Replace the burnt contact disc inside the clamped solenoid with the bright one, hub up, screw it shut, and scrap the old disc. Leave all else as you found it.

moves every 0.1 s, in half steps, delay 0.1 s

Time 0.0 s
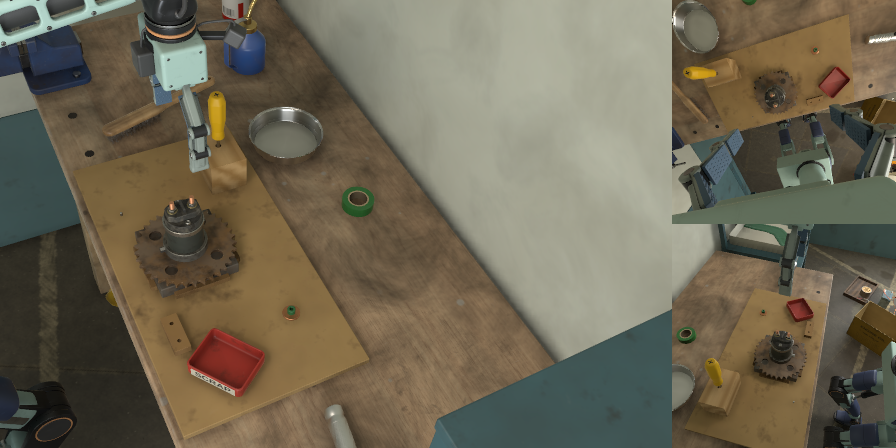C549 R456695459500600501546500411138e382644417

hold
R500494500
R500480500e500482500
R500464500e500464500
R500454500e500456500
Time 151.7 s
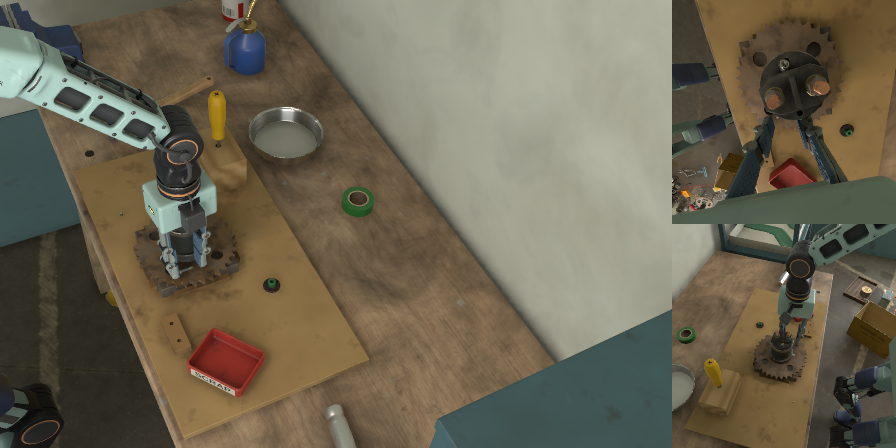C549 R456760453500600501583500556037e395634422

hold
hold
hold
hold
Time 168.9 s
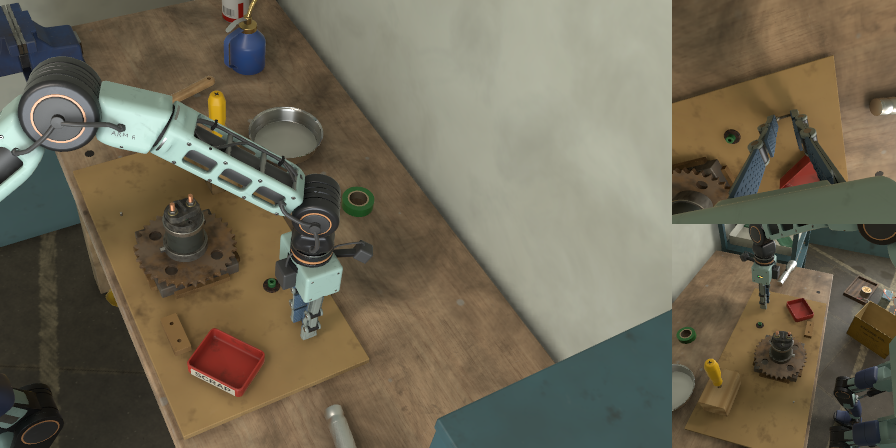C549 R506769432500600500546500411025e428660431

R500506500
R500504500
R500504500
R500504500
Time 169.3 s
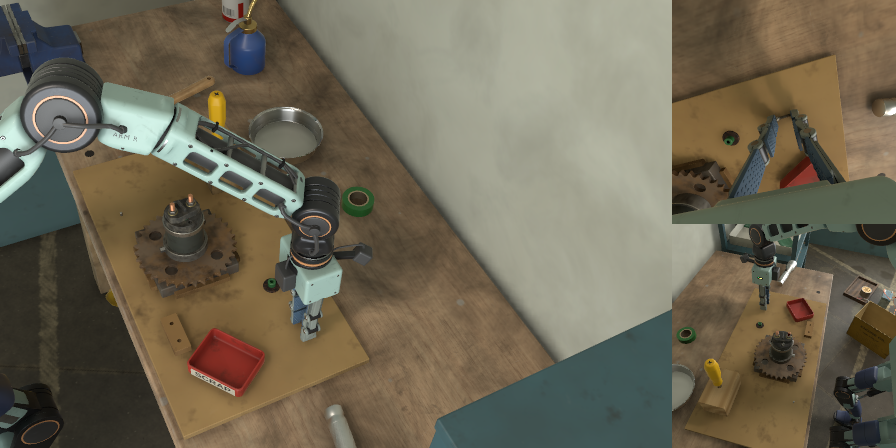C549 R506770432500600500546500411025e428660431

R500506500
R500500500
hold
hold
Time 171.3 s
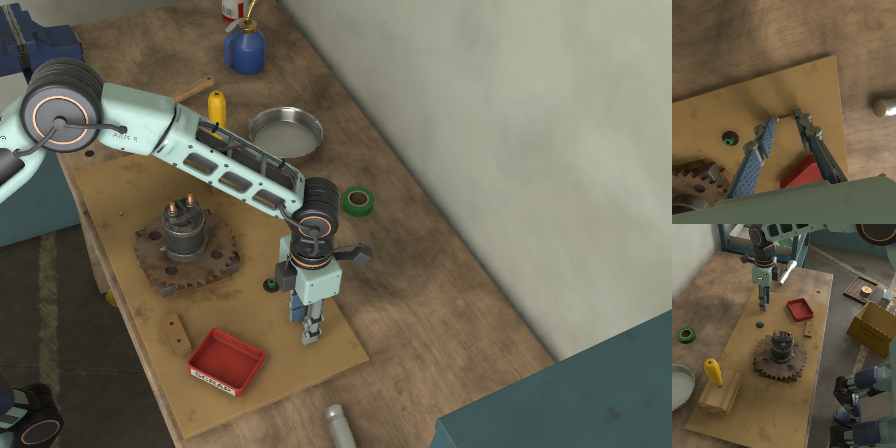C549 R506770432500600500546500411036e428660431

hold
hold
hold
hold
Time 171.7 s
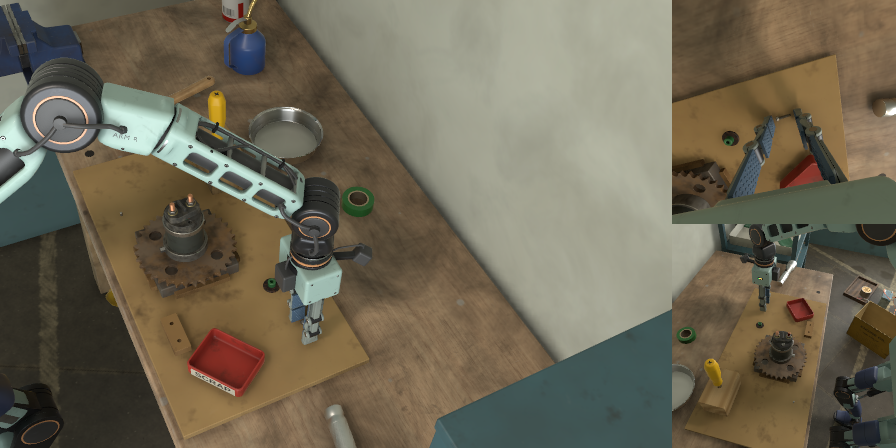C549 R506770432500600500546500411036e428660431

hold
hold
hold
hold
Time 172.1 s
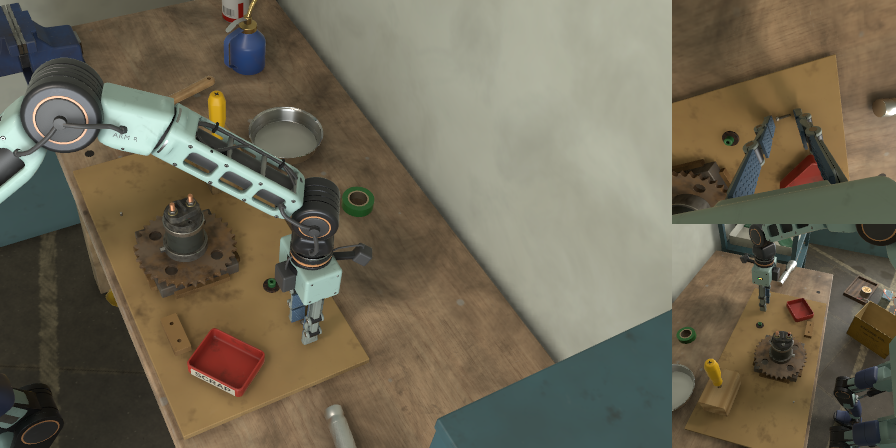C549 R506770432500600500546500411036e428660431

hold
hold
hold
R500484500500502500497
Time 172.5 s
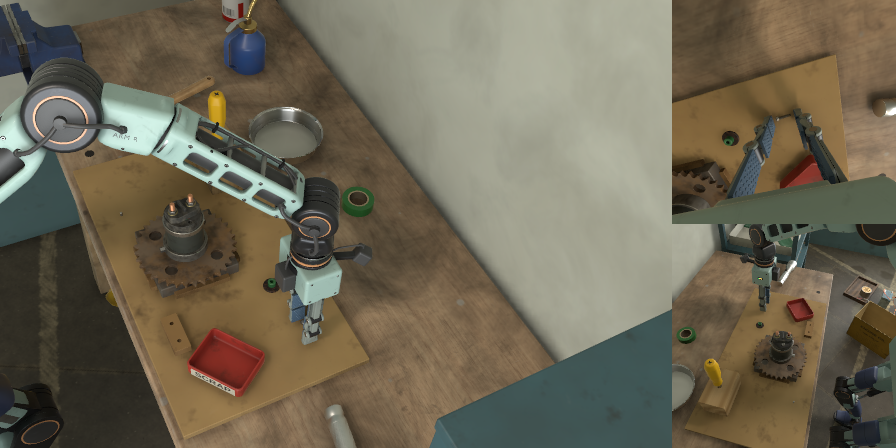C549 R506770432500600500546500411036e428660431

R502470501500506500500
R502474501500514500500
R499488502500522500500
R499496502500528500500
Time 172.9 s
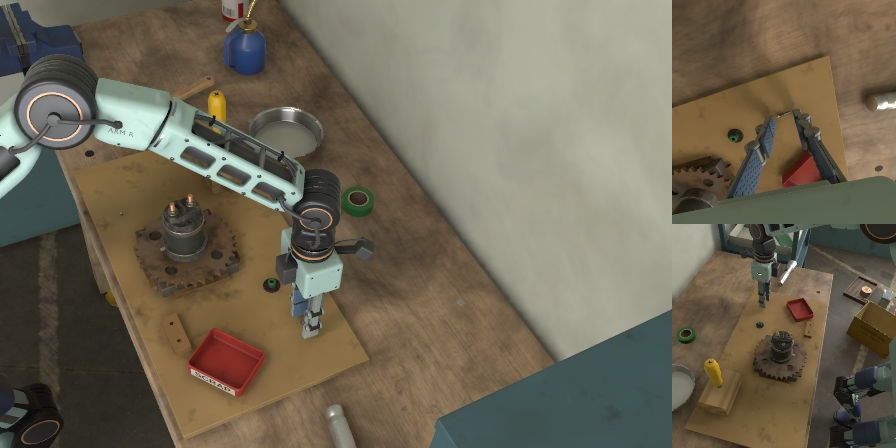C549 R506766432500600500541500409033e427659431

R497496501500530500500
R499496502500532500500
R499496502500534500500
R499496502500536500500
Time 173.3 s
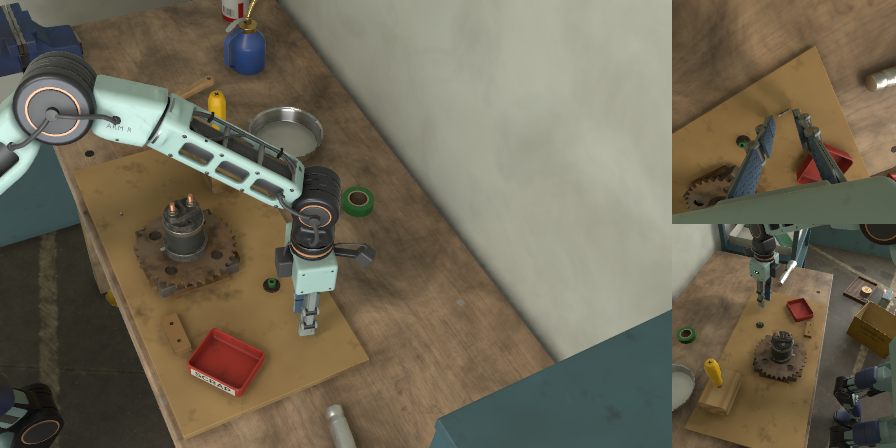C549 R506765432500600500520500402033e426659433

R497496501498536499500
R499496502498538499500
R499496502500536500500
R499496502500536500500
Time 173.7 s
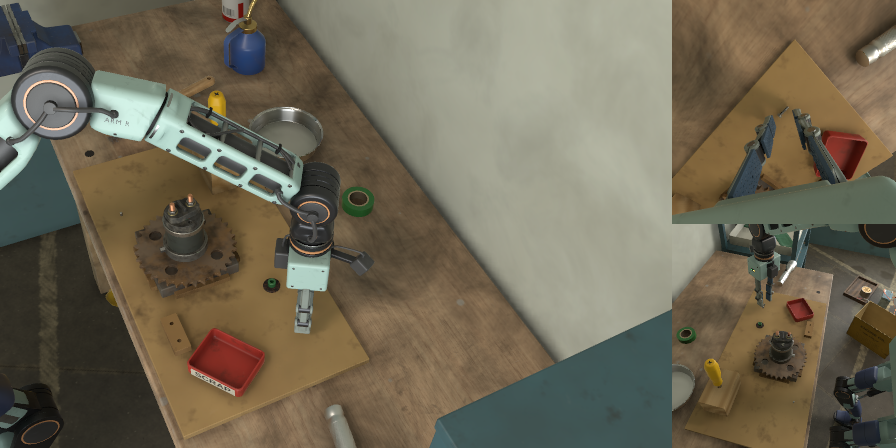C549 R505764433500600500492500400033e425659435

R499496502500536500500
R499498502500536500500
R500496500500536500500
R499496502500536500500
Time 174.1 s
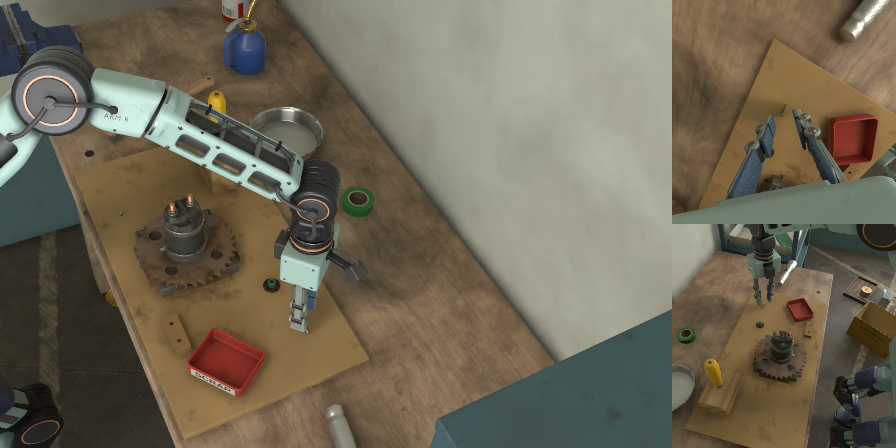C549 R505763433500600500465500406033e425660437

R499496502500536500500
R499496502500534500500
R499496502498532499500
R499496502498530499500e495506517
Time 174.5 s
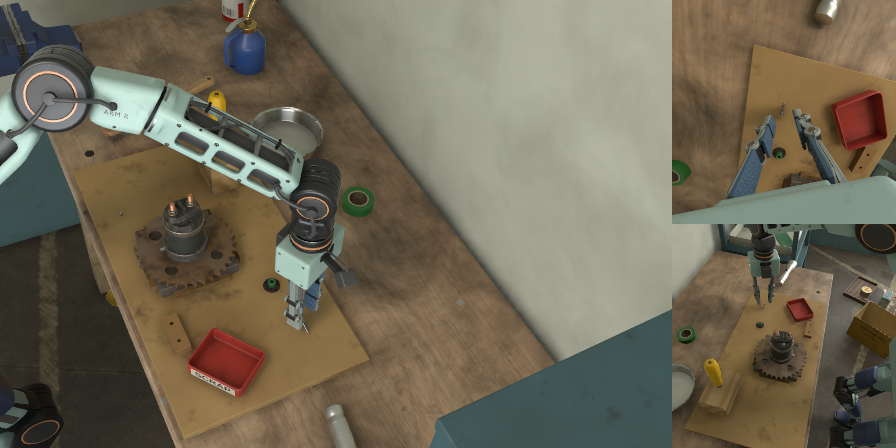C549 R505762433500600500441500419033e424660439

R499498502499528497500
R499500502490522492500
R499502502482516486500
R500502504476512484500
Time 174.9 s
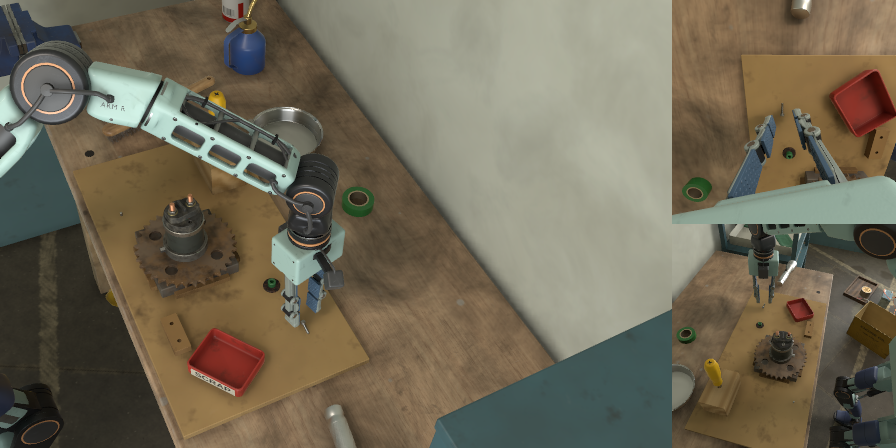C549 R505762433502600497426500433033e422661443

R501504503474510483500
R501504503472510483500
R501504503471510480500
R501504503469510479500
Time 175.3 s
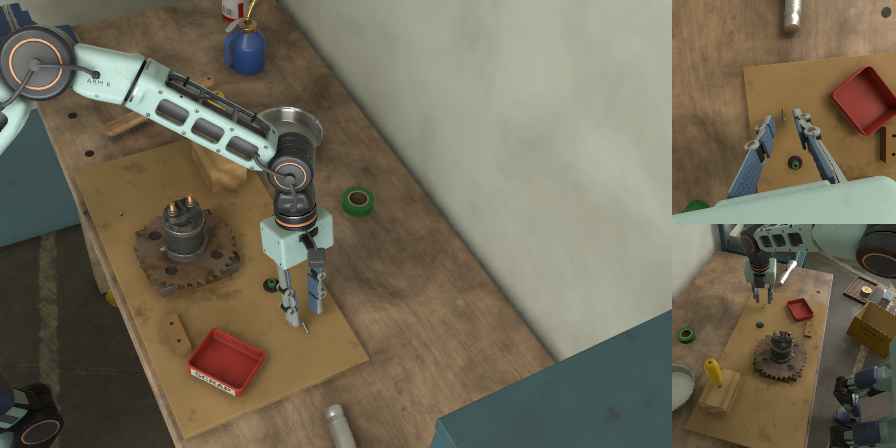C549 R505763434513597478420498440033e415662454

R503502503471510480500
R500502504471510480500
R500504504471510480500
R500504504471510482500
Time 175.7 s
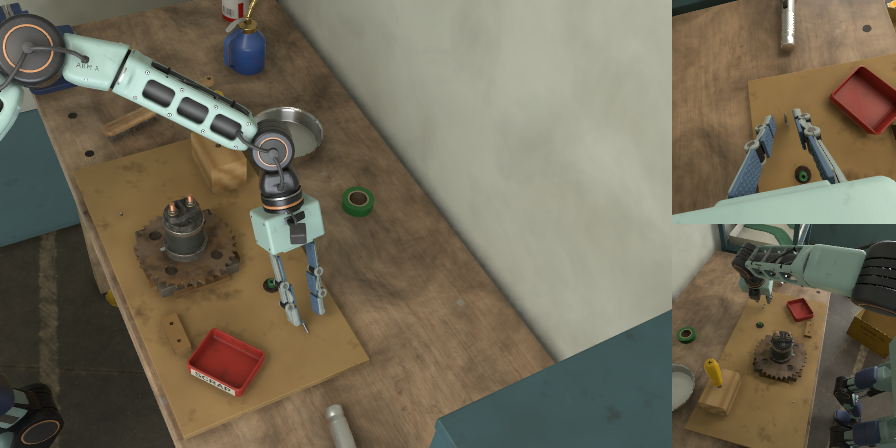C549 R505763435525587457415498447033e407671468

R503502503472510483500
R501502503480508486500
R499502502487506490500
R500500500493502495500
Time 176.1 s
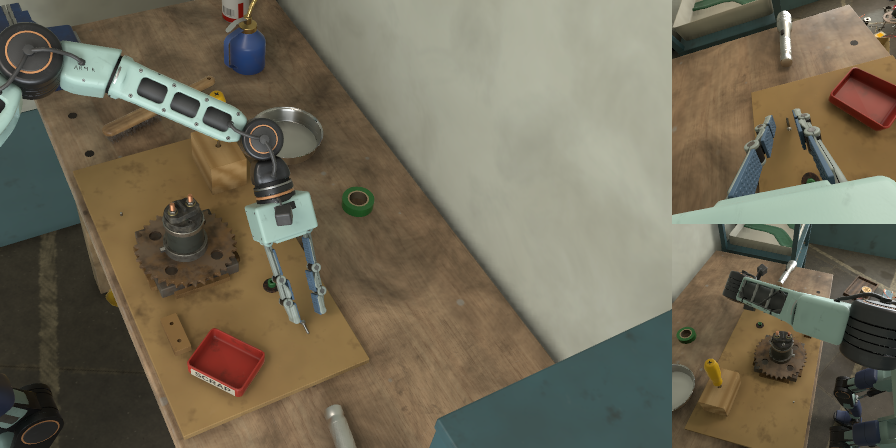C549 R506764435531573440411500454033e401684479

hold
hold
hold
hold
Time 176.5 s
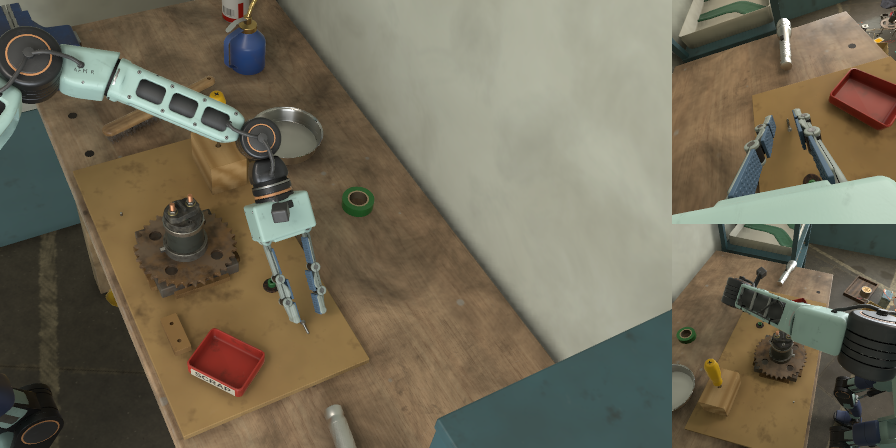C549 R506764435532571437411500454033e400687480

hold
hold
hold
hold
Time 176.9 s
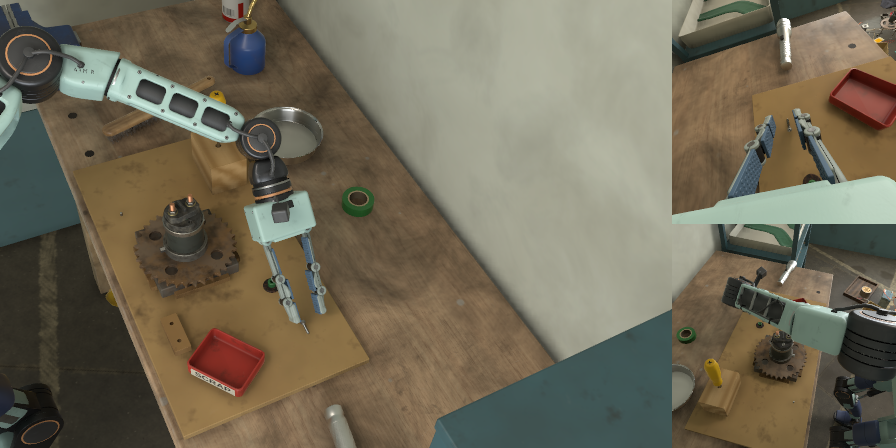C549 R506764435532571437411500454033e400687480

hold
hold
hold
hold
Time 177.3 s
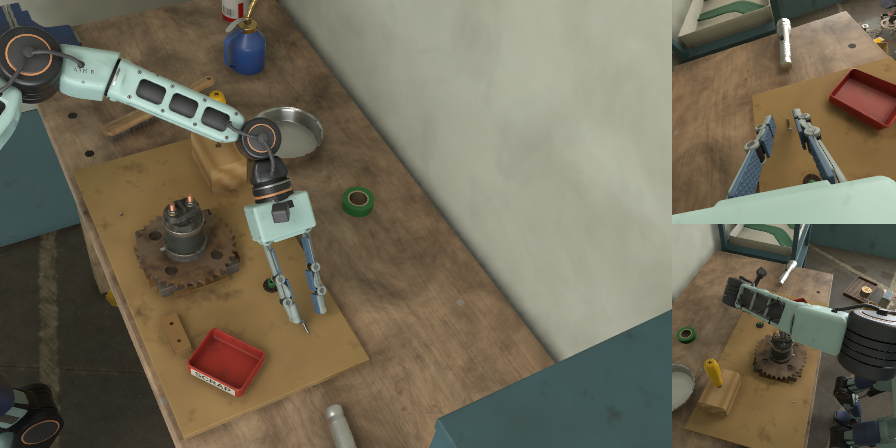C549 R506764435532571437411500454033e400687480

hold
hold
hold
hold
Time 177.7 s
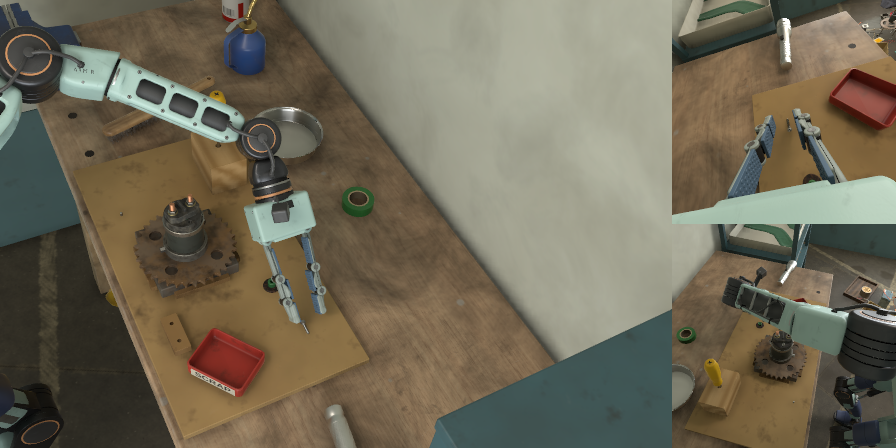C549 R506764435532571437411500454033e400687480

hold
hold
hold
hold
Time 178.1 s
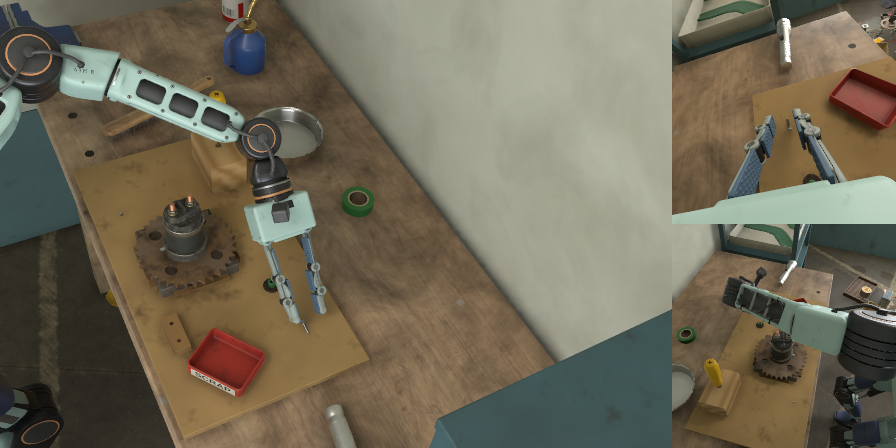C549 R506764435532571437411500454033e400687480

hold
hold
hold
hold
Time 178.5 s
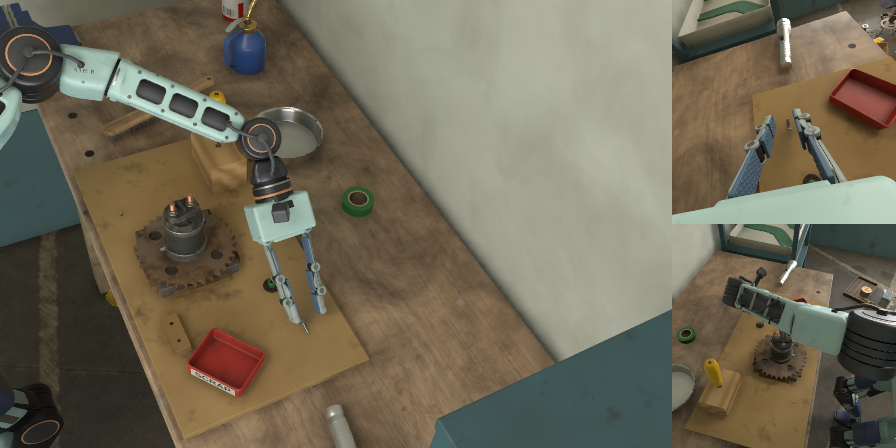C549 R506764435532571437411500454033e400687480

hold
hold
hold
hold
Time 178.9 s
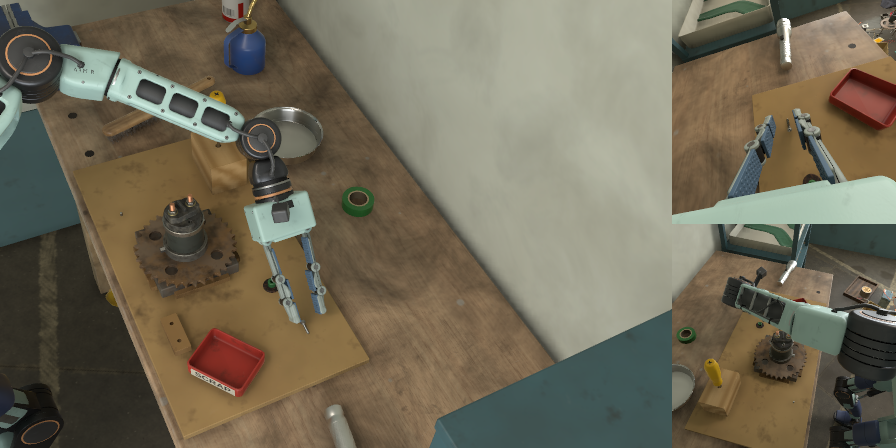C549 R506764435532571437411500454033e400687480

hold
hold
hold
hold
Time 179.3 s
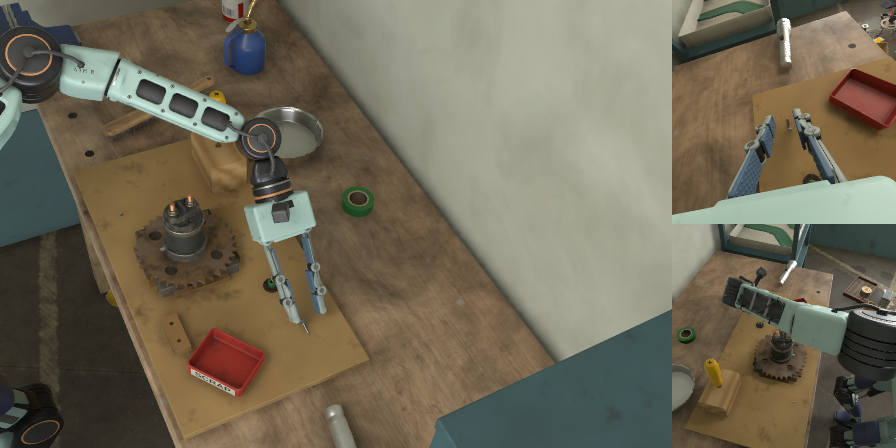C549 R506764435532571437411500454033e400687480

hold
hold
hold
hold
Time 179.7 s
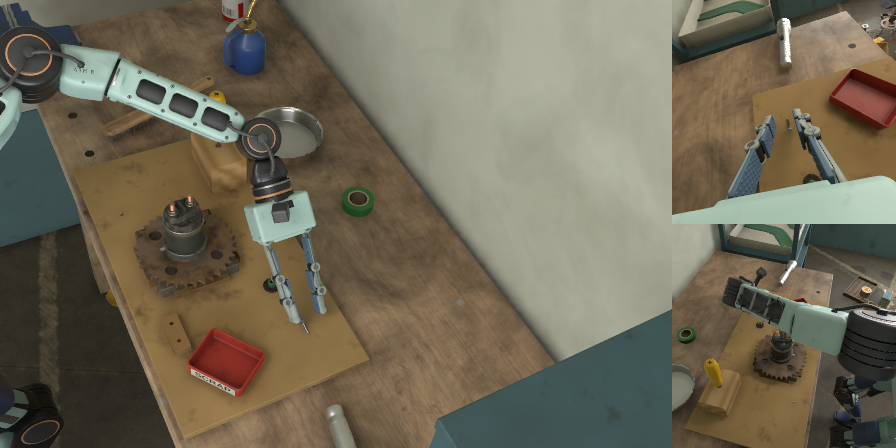C549 R506764435532571437411500454033e400687480

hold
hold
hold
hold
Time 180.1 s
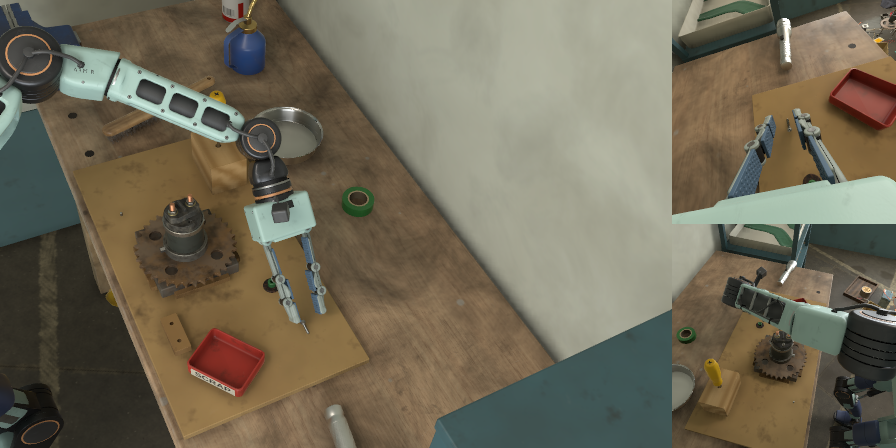C549 R506764435532571437411500454033e400687480

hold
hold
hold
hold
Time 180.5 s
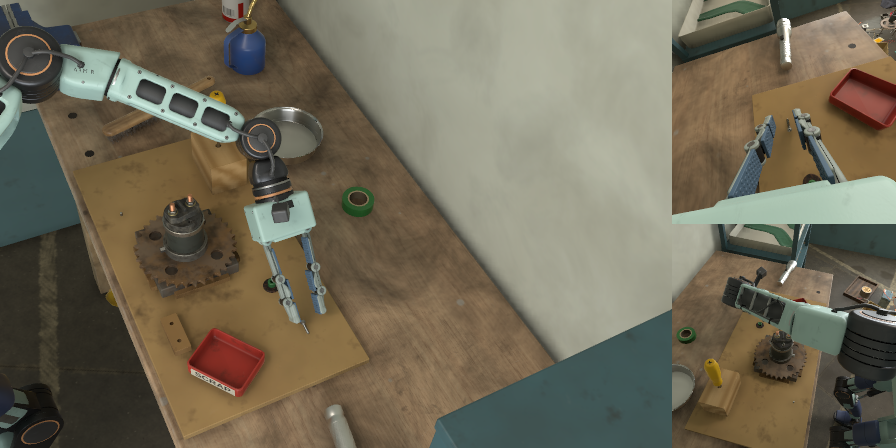C549 R506764435532571437411500454033e400687480

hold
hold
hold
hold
